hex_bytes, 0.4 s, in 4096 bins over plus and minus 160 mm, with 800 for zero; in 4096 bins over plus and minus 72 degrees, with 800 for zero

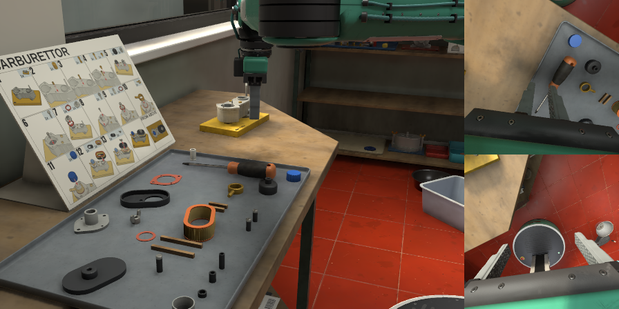R 336 143 1359, 0 100 0, 60 0 80, 110. L 50 273 1010, 0 100 1, -6 1 -100, 23. Base. Camera 404, 0 34 94, 100 -1 0

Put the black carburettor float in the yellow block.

7FE7FB7FF8008008000008EFC9393080180C64FCA4800800800
